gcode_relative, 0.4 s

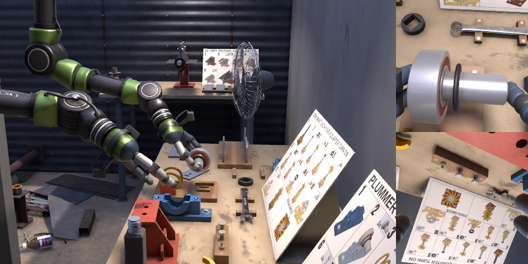R 449 -200 990, 67 22 -71, -49 85 -21, 102, tips 0 -60 145, 12 59 147, -12 59 147. L 507 135 922, 64 7 -76, 1 -100 -8, 76, tips 0 47 145, 12 -46 146, -12 -47 146. Base. Camera 594 -1108 1350, -6 96 -27, 100 7 0

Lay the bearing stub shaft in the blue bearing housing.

T1 G91 G1 X0.0 Y0.0 Z0.0 A0.0 B0.0 C0.0 S102.0
T2 G91 G1 X-27.0 Y-89.2 Z0.1 A0.0 B0.0 C0.0 S61.9
